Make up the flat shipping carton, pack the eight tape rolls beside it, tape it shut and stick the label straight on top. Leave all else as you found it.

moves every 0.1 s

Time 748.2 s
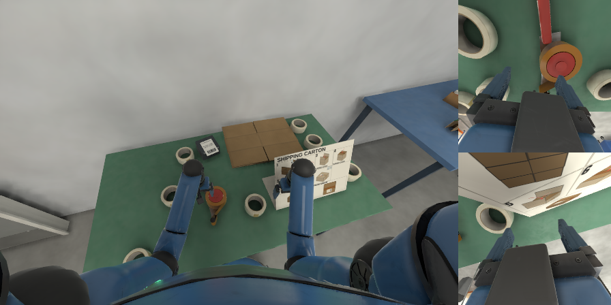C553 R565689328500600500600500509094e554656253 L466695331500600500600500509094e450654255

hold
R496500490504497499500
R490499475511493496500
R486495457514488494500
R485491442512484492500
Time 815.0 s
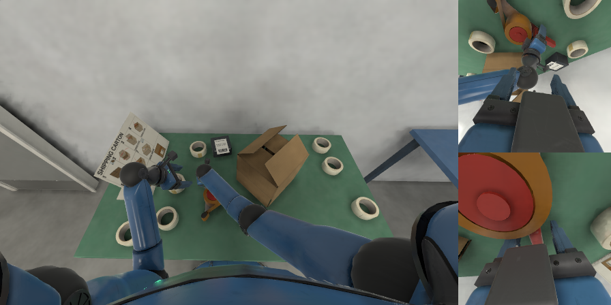C553 R469723359496597525401500483064e520639286 L453658336540580544442485580074e444656245

R500508500
hold
hold
R501501500500500500460
R501501500500500500460
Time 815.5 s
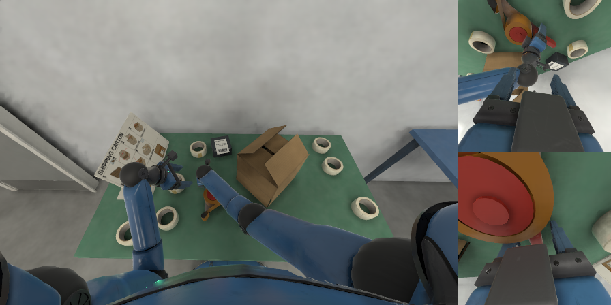C553 R469724359496597526401500483063e519639287 L453658336540580544442485580074e444656245

R500501500500500500460
R500501500500500500460
R501501500500500500460
R501501499500500500472
hold
hold
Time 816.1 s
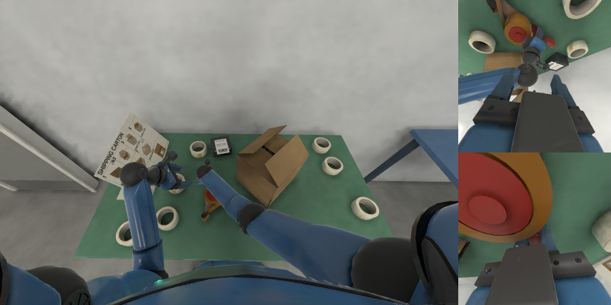C553 R469724360496597526401500483026e519639287 L453658336540580544442485580074e444656245

R501490500 L500500500500500500520
R501479499
R500473500
R501472501499502501500
R504473511498514505500
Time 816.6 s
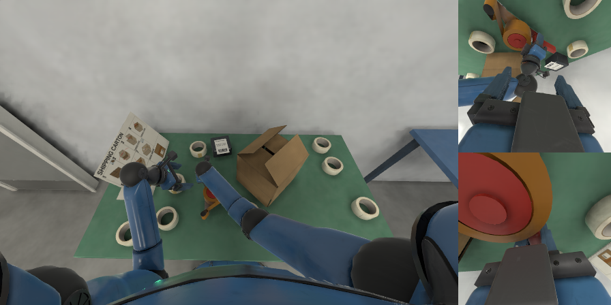C553 R469714360495596526401499484026e522642284 L453658336541580544442485580094e444656245

R509475521496528509500
R511475526495533512500
R512475527495534512500
R513475526495534512500
R513472526495533512500
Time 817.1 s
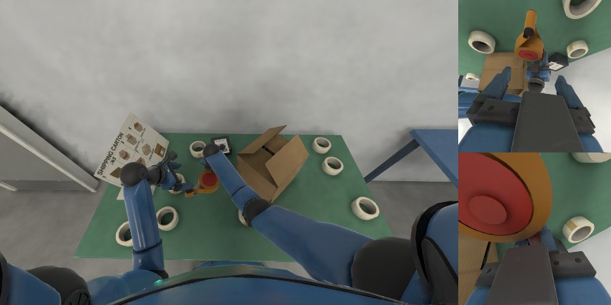C553 R475701373489597524413479544026e524638291 L453659336541580544442485580094e444656245

R514471525494532512500
R514469525494532514500
R514467524493532515500
R514465523492532516500
R515463521492531518500
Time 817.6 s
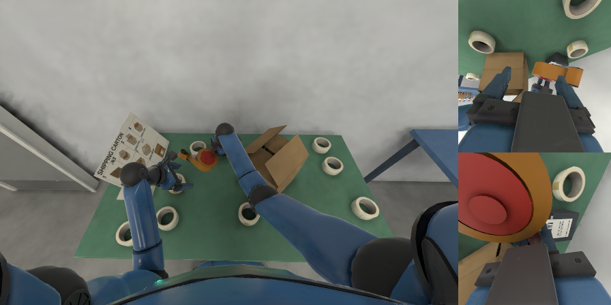C553 R482686386479595522457470585026e529633301 L453659336541580544442485580094e444656245

R516462519492530519500
R517462518491529519500
R517463518490528519500 L505498500
R518465516489528521500 L529491508498502499500
R518466516488527522500 L555484517496503498500
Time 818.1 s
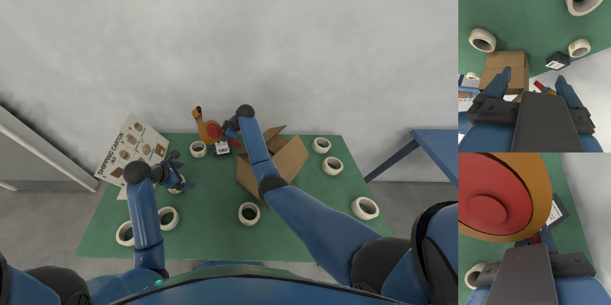C553 R492664398457587524527486595026e537630308 L459657337542580542443487581094e444655248

R520468515487526522500 L567481520496502498500
R521470514487525522500 L569481520496502498500
R522472512486524523500 L569480519495501498500
R523473510485523524500 L568479518495500498500
R527474507484522524500 L568480518495500497500
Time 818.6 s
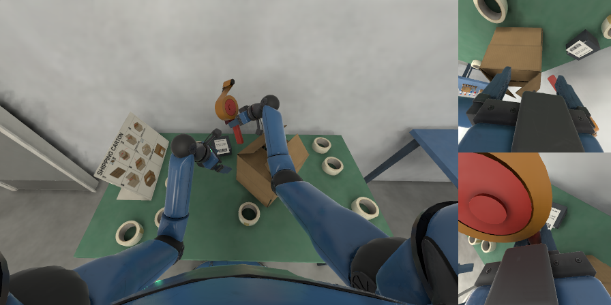C553 R502650405437573528563526573026e548628311 L492648348545582534445495583094e454649269

R530476504483520524500 L568481518496499498500
R534479502481519524500 L568482518497499499500
R537481500480518524500 L570484518497500499500
R539482498480517525500 L570489518499501501500
R539482497480516525500 L565493516501501503500
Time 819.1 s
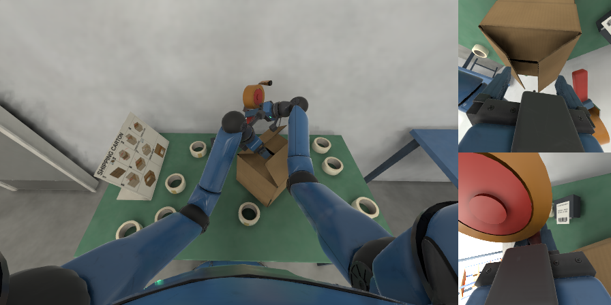C553 R523637407419548533556579523026e561629310 L534639360546584528445502583094e475635286

R540483496479514525500 L540496509502501502500
R540483496479513525500 L512497502
R538483497480513525500
R537484498480512526500
R538486499480511527500
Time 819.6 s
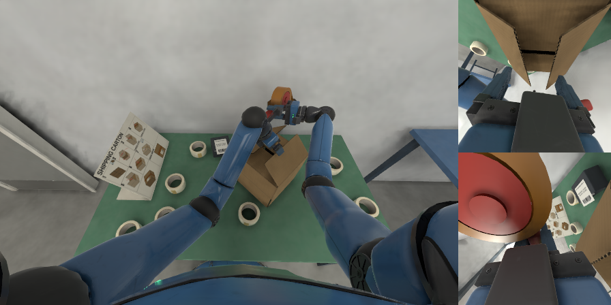C553 R543630406412524540516596479026e573629307 L544638362544585529445500584094e480631289

R540487500480511527500
R540488501480510527500
R539488501481509527500
R537487502481508528500
R535488502480507528500
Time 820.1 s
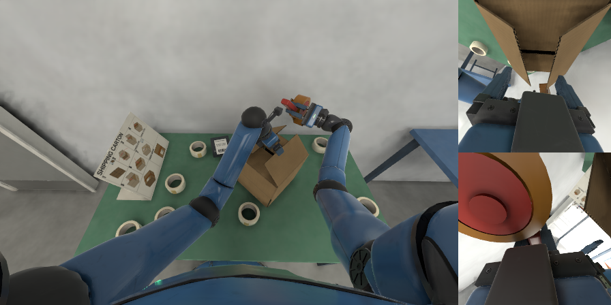C553 R567623407416493554456568441026e581630303 L544638362545585529445500584094e480631289

R532489502480505528500
R529490502480504528500
R522490501480503529500
R515492501482502527500
R507494500489501516500
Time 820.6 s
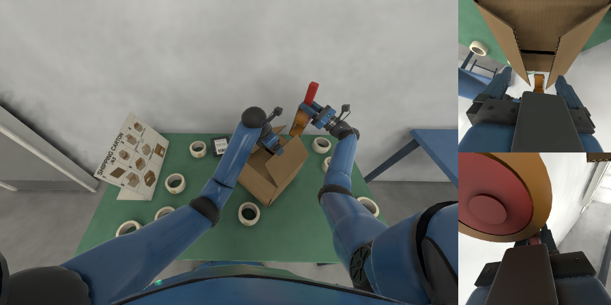C553 R581618408428477566431514429026e583631300 L544638362545585529445500584094e480631289

R501497499497500505500
hold
hold
R499498500
hold
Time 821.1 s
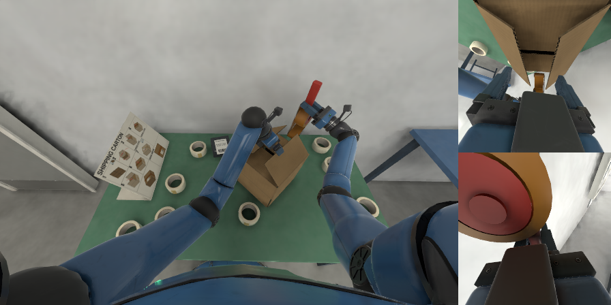C553 R582618409431474567430503429026e583632299 L544638362545585529445500584094e480631289

R499498499
R499497499
hold
R499498499
hold
hold
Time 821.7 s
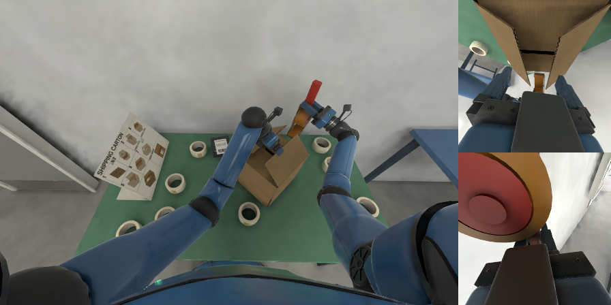C553 R582617409431474567430503429026e583632299 L544638362545585529445500584094e480631289

L500512499
L499524498500501500500
L499527498
L499524499
L499524499
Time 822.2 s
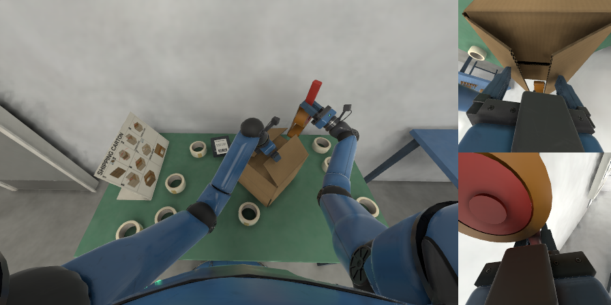C553 R582617409431474567430503429026e583632299 L544650362545585529446500584094e478634286

L499524499
L500525500
L500524500500502499480
L499517499501510494500
L499508499503520488500
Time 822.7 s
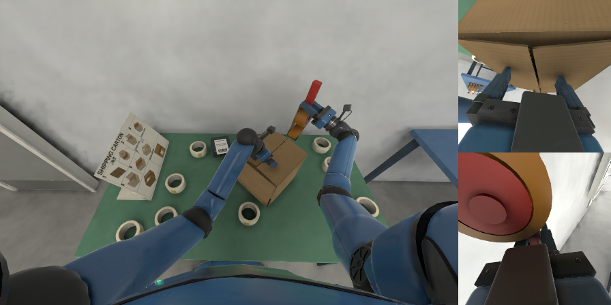C553 R582617409431474567430503429026e583632300 L544660362553581525455502590094e474638283

L499504499504524484500
L498503498504525483500
L498501497505526483500
L498502497504524484500
L499507498502514490500
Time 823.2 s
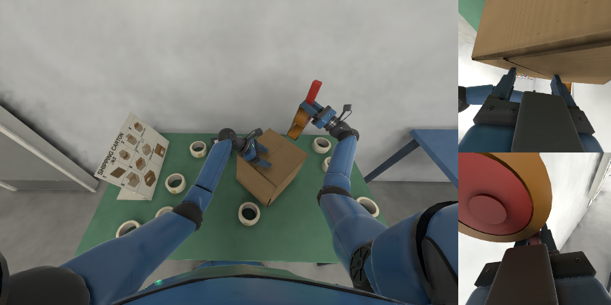C553 R582617409431474567430503429026e584632300 L543661361580560501498500600074e467638287

L499511499501505497500
L500509499
hold
hold
hold
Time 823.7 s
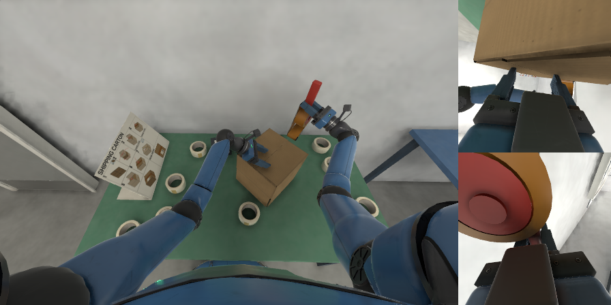C553 R582617409431474567430503429026e584632300 L543661362582558500500500600074e466637289

R499517503498501502500 L499512500
R499532503496501503500 L498515499
R500535503495501504500
R500528503496501504500
R495517497497500503500
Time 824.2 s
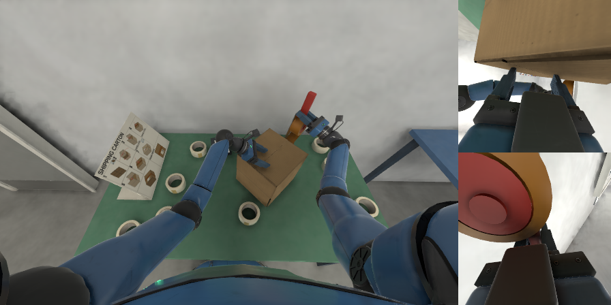C553 R581631409433474570429494430026e583632300 L543661362582557500500500600074e466637289

R490506492 L500515500
R492499494
R495495497
R497488500
R498483501497499503500
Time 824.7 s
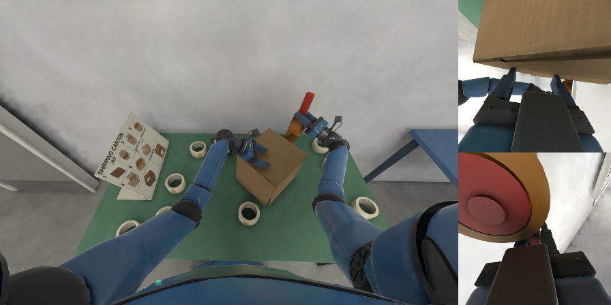C553 R578628407433475570429496430027e580637296 L543661362582557500500500600074e466637289

R499480501497499504500
R498479501
R494480497501500500500
R489482492504499496500
R485484487507499493500
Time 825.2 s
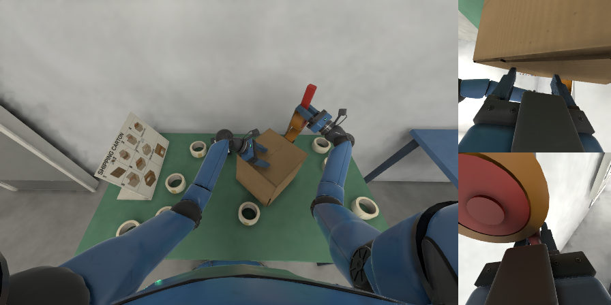C553 R576618404432475568429504430027e579638294 L543661362582557500500500600074e466637289

R482486484509499491500
R479490482510499491500 L499513498
R477495481509499491500 L500510498
R479499482506500494500 L500510499
R482502484503500497500
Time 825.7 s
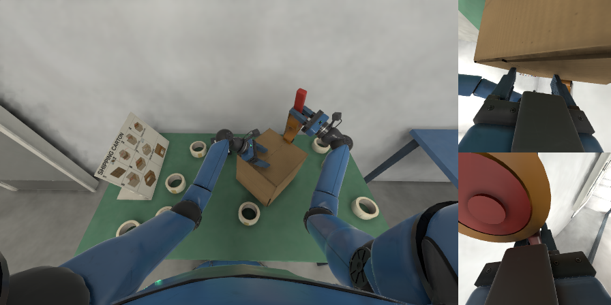C553 R565613393427475564431529433027e573644286 L542661362582557500500500600074e466637288

R482504484
R482504484498499501500 L500509500
R482504484498499502500 L501507500
R483504485498500502500 L500502501500500502466
R485504487 L495492506500498500500
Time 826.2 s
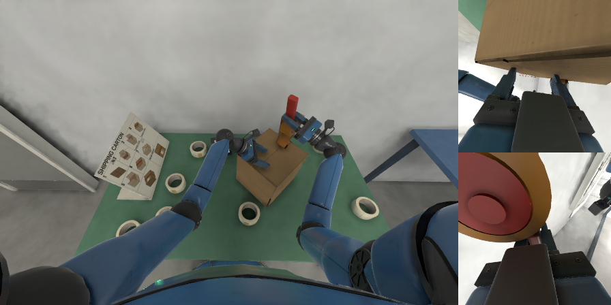C553 R555613383427475564431528433026e567650276 L542661362581558500500500600074e466637288

R488505490 L487483513500496498500
R490505490 L476487523500493494500
R490505490499500500500 L468499530500490492500
R489505491 L469509528501490493500
R488505490499499500500 L477513522501493494500
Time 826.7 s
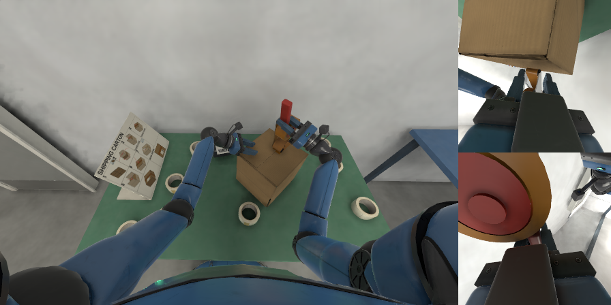C553 R549613377427475564432529433026e563652270 L528659374586549513485500599040e460638289

R480507481502499497500 L489512512
R472508472505500494500 L497509504500499499500
R468510467506500494500
R466510467505500494500 L500506498
R465510468505500494500
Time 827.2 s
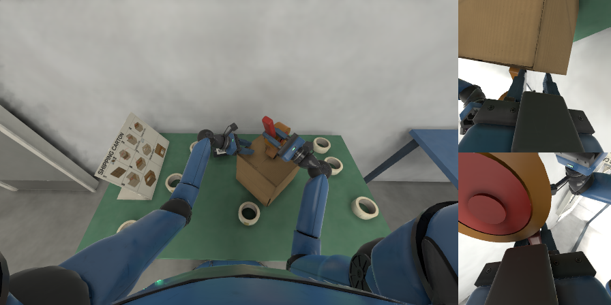C553 R532616360424477561437547439026e556656255 L526661377588546515483500599040e458638291

R466510469505500494500
R467512470505499493500
R467513469505499493500
R467513468506500494500
R468513469505500494500 L501506499
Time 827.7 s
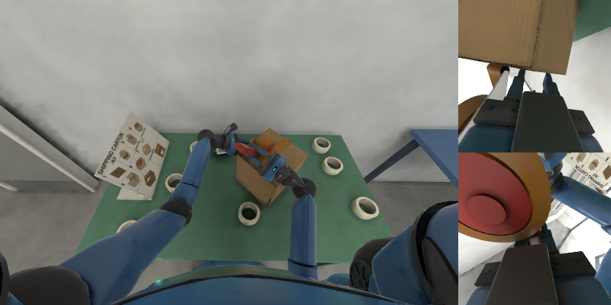C553 R513620342421480557445566448026e552655234 L526661377588546515483500599040e457638290

R471511472503499495500
R474510476502500497500 L501508499
R476509478502500498500 L501514500
R478507480501500498500 L501520499
R487504489 L500521498
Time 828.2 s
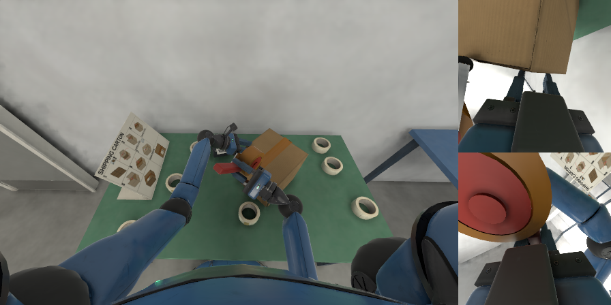C553 R500624329419482556450572451027e556652220 L526661378589544516483499599040e458638291

R496502498
L501522499
hold
hold
R501500504501500499500
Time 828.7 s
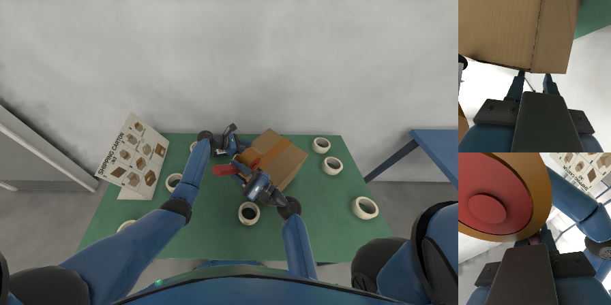C553 R500624328419482556450572451026e557651218 L526661378589543516483499599040e457638291

R498507502503500497500
R494521500507500493500
R497524503507500493500
R506514510504500495500
R509504513
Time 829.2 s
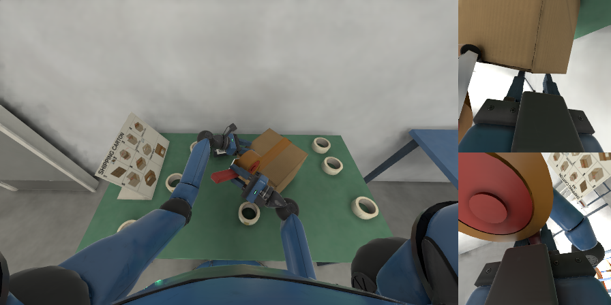C552 R499632328418484554456579458027e557651219 L526661378589543516483499599040e457638292

R506499510
R501500504503501497500
R493504496
R491509494503500497500
R496514498502499497500
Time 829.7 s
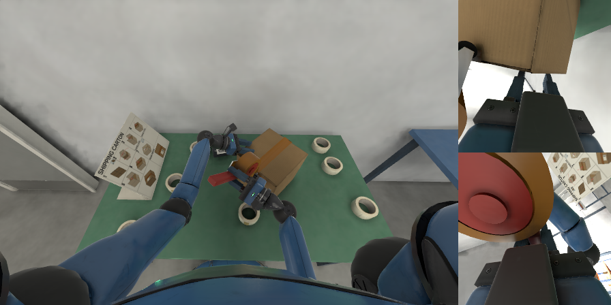C553 R497634327418484555458581460027e558651217 L526661378589543516483499599040e457638291

R501515504502500497500
R504512508503500497500
R504509508502500497500
R504512508502500497500
R505514508
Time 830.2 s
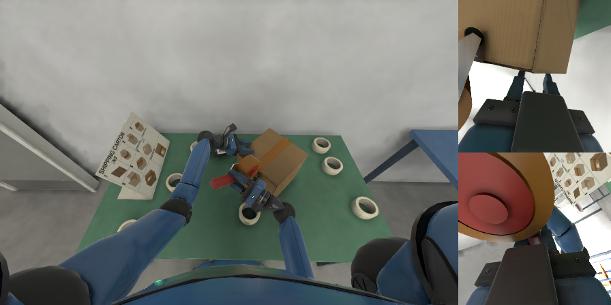C552 R499640328417485554460583461027e558651218 L526661378589543516483499599040e458638292

R506514508
R509507511499500500500
R514495517494500506500
R518487521491500509500
R519485522490500510500
